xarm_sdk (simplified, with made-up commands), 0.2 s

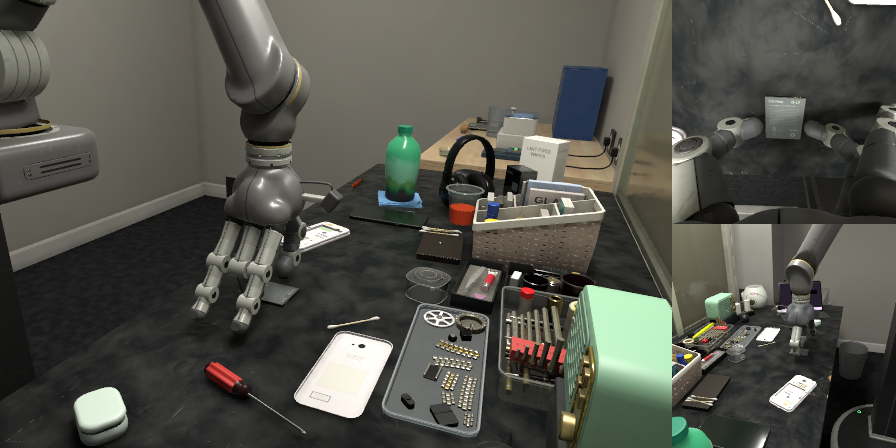R 100 -449 768, 0 0 -100, -100 0 0, 52, tips 0 -39 162, 30 122 159, 0 36 164, -30 122 159. Camera -440 -765 1089, 87 35 -34, 39 -92 4
arm.set_servo_cartesian([100.2, -448.9, 768.1, -179.9, 0.2, -90.2])
arm.set_gripper_position(293)
arm.move_thumb(0.0, -39.4, 161.7)
arm.move_index(30.3, 122.2, 159.3)
arm.move_middle(0.0, 36.4, 164.0)
arm.move_ring(-30.3, 122.4, 159.1)

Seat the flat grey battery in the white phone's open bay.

arm.set_servo_cartesian([100.2, -449.4, 759.1, -179.9, 0.0, -90.2])
arm.set_gripper_position(294)
arm.move_thumb(0.0, -38.8, 161.6)
arm.move_index(30.3, 125.5, 156.0)
arm.move_middle(0.0, 37.1, 164.2)
arm.move_ring(-30.3, 125.2, 156.4)
